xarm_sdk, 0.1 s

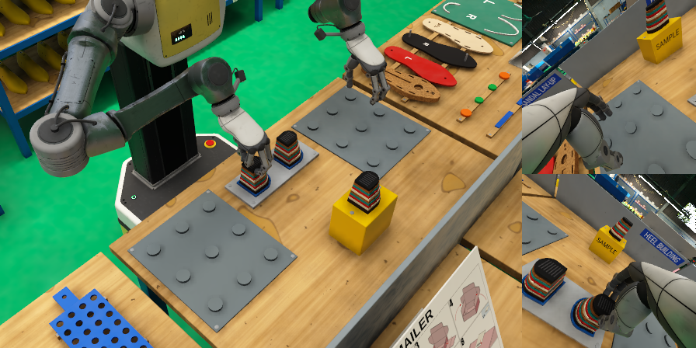R 541 -195 892, 0 0 -100, 100 0 0, 34, tips 14 25 134, 25 75 135, 7 75 135, -11 46 60. L 579 183 904, 0 0 -100, -100 0 0, 69, tips 12 -8 134, 25 -93 135, 7 -94 136, -11 -43 71. Base. Camera 1171 -839 1837, -46 49 -74, 73 68 0
right.set_servo_cartesian([541.1, -194.7, 892.0, -180.0, 0.1, 90.2])
right.set_gripper_position(277)
right.move_thumb(14.4, 25.1, 133.7)
right.move_index(25.3, 75.3, 135.3)
right.move_middle(6.8, 74.8, 135.0)
right.move_ring(-11.2, 46.3, 60.4)
left.set_servo_cartesian([579.2, 183.0, 903.9, -180.0, -0.2, -90.1])
left.set_gripper_position(565)
left.move_thumb(11.7, -8.4, 133.6)
left.move_index(25.4, -93.2, 135.3)
left.move_middle(6.8, -93.8, 135.6)
left.move_ring(-10.8, -43.2, 71.1)
base.move(0.0, 0.0, 0.0)

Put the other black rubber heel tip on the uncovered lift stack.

right.set_servo_cartesian([540.7, -194.7, 892.1, -179.9, 0.2, 90.2])
right.set_gripper_position(162)
right.move_thumb(14.4, 30.1, 132.7)
right.move_index(25.3, 72.3, 134.3)
right.move_middle(6.8, 72.8, 134.0)
right.move_ring(-11.2, 45.8, 60.6)
left.set_servo_cartesian([579.6, 183.1, 903.6, -180.0, -0.2, -90.1])
left.set_gripper_position(563)
left.move_thumb(12.0, -8.4, 133.6)
left.move_index(25.2, -93.4, 135.5)
left.move_middle(6.9, -93.5, 135.5)
left.move_ring(-10.8, -43.0, 70.6)
base.move(0.0, 0.2, 0.0)
